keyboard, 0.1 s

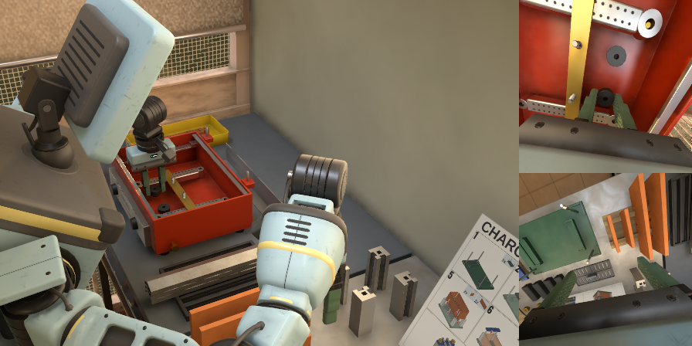R 88 701 776, 0 100 0, -37 0 93, 110. L -260 885 1357, 0 100 0, -89 0 -45, 29. Base. Camera 943, 0 53 85, 100 0 0

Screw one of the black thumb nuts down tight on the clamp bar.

L> d3 r15 w3 x29
